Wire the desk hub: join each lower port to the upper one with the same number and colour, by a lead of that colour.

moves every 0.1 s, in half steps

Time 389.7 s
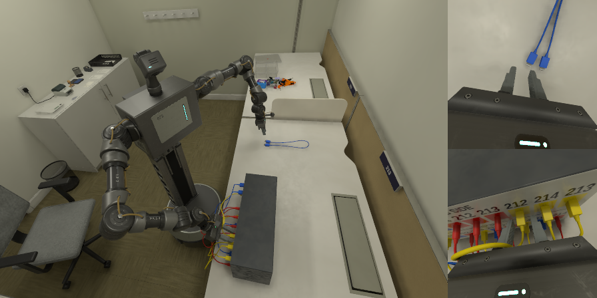C545 R488751351570569485480500402034e392666334 L553765550524597496482501402027e519650591

R502500502 L495500503
L498500502
R498498502 L500504500500500500508
R481482504 L504518491498510500500
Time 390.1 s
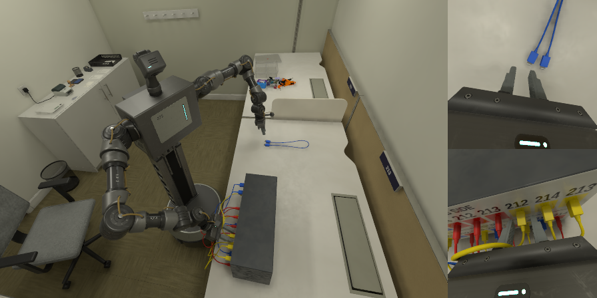C545 R488751352571569485480500402034e392667334 L553765550524597496482501402027e519650591

R461466508 L506536483498524500500
R440450514 L509554477498532498500
R425446517 L511564478500532498500
R427452517 L510564484500522500500
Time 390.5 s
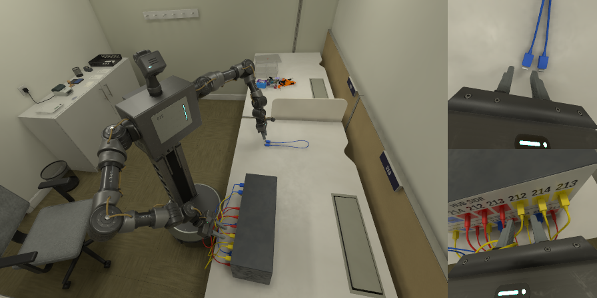C545 R480744353571569485480500402034e383662331 L554773547523597492467500405035e521657587

R442466512 L510552490
R467482509 L507532495
R485492505
hold
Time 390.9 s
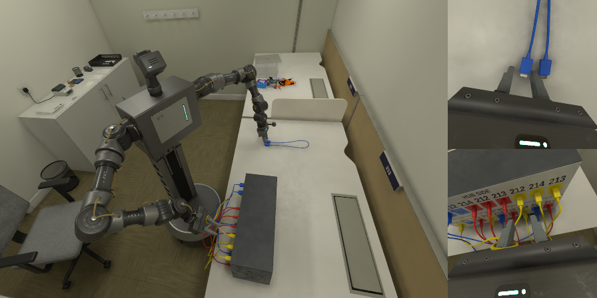C545 R471739355571569485479500402034e375659330 L556782545522597490461500408035e523663584

hold
hold
hold
hold
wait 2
